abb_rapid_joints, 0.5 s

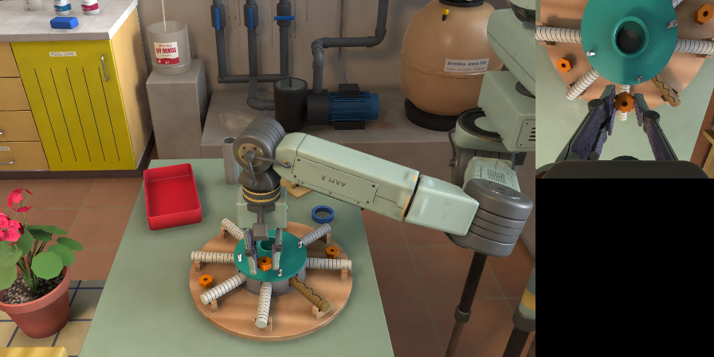R joints -77 108 78 93 71 100 -110, 678 238 124, 0 0 -100, -100 -1 0, 26. Torso joints 608. Base. Camera 626 929 775, 5 -83 -56, -100 -4 -2
MoveAbsJ [-77.1,108.2,78.4,92.9,70.8,100.3,-110.0], vmax, fine, tool0;
g_MoveTo 26.3;
Set_torso [607.9];
Set_base [0.0,0.0,0.0];

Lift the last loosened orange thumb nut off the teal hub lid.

MoveAbsJ [-72.8,104.8,77.9,85.0,75.9,102.8,-43.0], vmax, fine, tool0;
g_MoveTo 20.6;
